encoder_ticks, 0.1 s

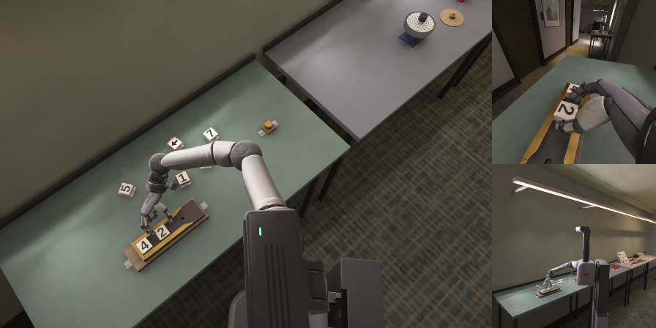R joints 57 72 101 76 -35 -68 -44, 432 -261 75, -45 55 -71, 77 63 0, 51, tips 13 8 105, 20 70 105, 5 73 105, -8 34 55. Torso joints 831. Base. Camera 132 96 1311, 3 -44 -90, -100 -8 0
2694,2864,3200,2912,1650,1272,1550,51,13,8,105,20,70,105,5,73,105,-8,34,55,831,0,0,2048

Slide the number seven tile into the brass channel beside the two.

2657,3002,3194,3026,1732,1415,1583,50,12,8,105,20,70,105,5,71,105,-8,34,55,831,0,0,2048
